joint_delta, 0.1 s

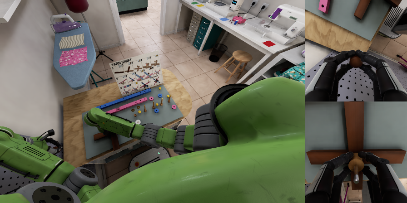R joints -48 8 38 55 136 125 -83, 395 158 48, 0 0 -100, -5 -100 0, 10, tips 18 -13 147, 18 13 146, -18 8 148, -18 -7 147. L joints 38 -34 89 64 105 164 90, 357 414 193, 0 0 -100, -92 -39 0, 0, tips 19 5 146, 18 -8 145, -18 -13 147, -18 12 146. Torso joints 664. Base. Camera 94 -26 785, 47 -21 -86, -42 -91 0

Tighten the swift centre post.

R501513464528495509764490t500509496i500488496m500491495r500508495 L500501500499500500500500t499496498i500505498m500509497r500491497 B500500500
